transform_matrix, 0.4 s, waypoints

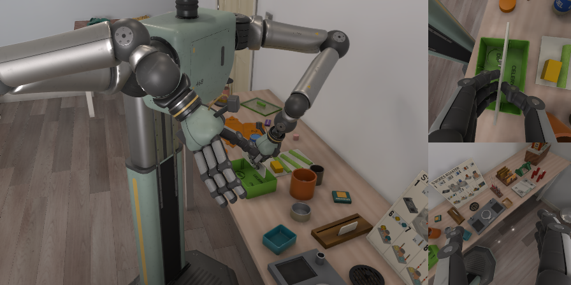R 461 -377 495, 65 20 -73, 24 -97 -5, 126, tips 0 -75 145, 23 74 147, 0 74 147, -23 74 147. L 216 201 112, -44 9 -90, 47 87 -14, 0, tips 0 9 144, 23 -6 146, 0 -6 146, -23 -6 146. Base. Camera 741 -902 903, -47 72 -51, 83 55 1
right matrix: 0.720 0.241 0.651 0.461 0.143 -0.969 0.200 -0.377 0.679 -0.051 -0.732 0.495; gripper: 0.126; thumb: 0.000 -0.075 0.145; index: 0.023 0.074 0.147; middle: 0.000 0.074 0.147; ring: -0.023 0.074 0.147
left matrix: -0.769 0.468 -0.436 0.216 0.478 0.873 0.094 0.201 0.425 -0.137 -0.895 0.112; gripper: 0.000; thumb: 0.000 0.009 0.144; index: 0.023 -0.006 0.146; middle: 0.000 -0.006 0.146; ring: -0.023 -0.006 0.146
base: 0.000 0.000 0.000

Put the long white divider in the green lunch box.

right matrix: 0.719 0.241 0.652 0.461 0.144 -0.969 0.199 -0.377 0.680 -0.050 -0.732 0.495
left matrix: -0.769 0.460 -0.445 0.221 0.479 0.875 0.077 0.202 0.424 -0.154 -0.892 0.093; thumb: 0.000 -0.014 0.130; index: 0.023 0.007 0.140; middle: 0.000 0.007 0.140; ring: -0.023 0.007 0.140
